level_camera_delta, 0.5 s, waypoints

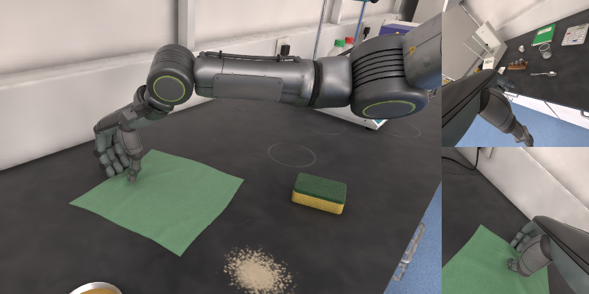R -176 374 546, 0 100 0, -88 0 47, 28, tips 17 33 148, 25 80 149, 5 76 149, -15 76 145, -33 79 130. L -266 219 -399, 0 100 0, 100 0 6, 114, tips 18 13 147, 25 -124 148, 5 -124 149, -15 -125 145, -33 -123 122. Camera 391, 3 49 87, 100 -6 0

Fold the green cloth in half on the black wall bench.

R510504496500500500484t500508500i500492500m500490500r500490500l500490500 L500500500500500500500
